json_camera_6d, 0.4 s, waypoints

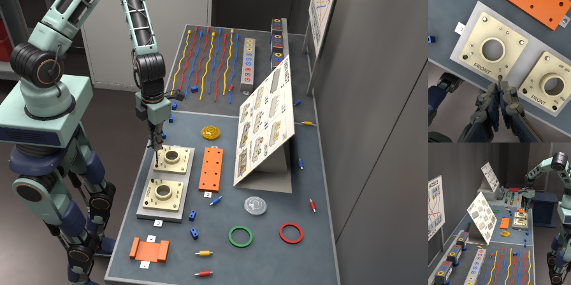R -180 4 1211, -5 72 69, 65 55 -53, 4. Base. Camera 1001, 4 -71 -70
{"arm": {"position": [-0.180, 0.004, 1.211], "rotation": [0.763, -0.422, 0.491, 0.645, 0.553, -0.527], "gripper": 0.004}, "base": [0.000, 0.000, 0.000]}

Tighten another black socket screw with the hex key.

{"arm": {"position": [-0.183, 0.003, 1.211], "rotation": [-0.093, -0.696, 0.712, 0.995, -0.031, 0.099], "gripper": 0.000}, "base": [-0.001, 0.000, 0.000]}
